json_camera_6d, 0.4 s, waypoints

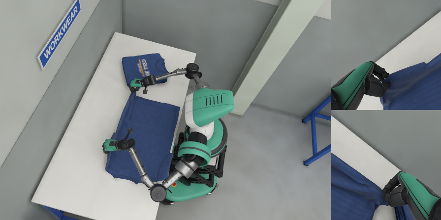R -241 -140 2071, -25 48 84, -94 -34 -9, 0, tips 11 43 123, 17 55 126, 3 55 126, -12 48 122, -28 49 110. L -359 244 1774, -26 47 84, 94 34 10, 0, tips 19 -43 122, 26 -56 126, 5 -55 125, -12 -49 122, -28 -51 109. Base. Camera 2623, 12 -52 -85
{"right": {"position": [-0.241, -0.140, 2.071], "rotation": [-0.245, 0.810, -0.532, -0.937, -0.340, -0.085], "gripper": 0.000, "thumb": [0.011, 0.043, 0.123], "index": [0.017, 0.055, 0.126], "middle": [0.003, 0.055, 0.126], "ring": [-0.012, 0.048, 0.122], "little": [-0.028, 0.049, 0.110]}, "left": {"position": [-0.359, 0.244, 1.774], "rotation": [0.237, -0.814, 0.530, 0.937, 0.336, 0.098], "gripper": 0.000, "thumb": [0.019, -0.043, 0.122], "index": [0.026, -0.056, 0.126], "middle": [0.005, -0.055, 0.125], "ring": [-0.012, -0.049, 0.122], "little": [-0.028, -0.051, 0.109]}, "base": [0.000, 0.000, 0.000]}

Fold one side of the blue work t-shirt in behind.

{"right": {"position": [-0.207, -0.131, 2.072], "rotation": [-0.246, 0.812, -0.529, -0.916, -0.373, -0.146], "gripper": 0.000, "thumb": [0.019, 0.069, 0.110], "index": [0.020, 0.036, 0.118], "middle": [0.004, 0.045, 0.121], "ring": [-0.012, 0.048, 0.122], "little": [-0.028, 0.049, 0.110]}, "left": {"position": [-0.309, 0.259, 1.773], "rotation": [0.236, -0.815, 0.530, 0.915, 0.370, 0.161], "gripper": 0.000, "thumb": [0.019, -0.067, 0.110], "index": [0.020, -0.037, 0.118], "middle": [0.005, -0.048, 0.121], "ring": [-0.012, -0.049, 0.122], "little": [-0.028, -0.051, 0.109]}, "base": [0.000, 0.000, 0.000]}
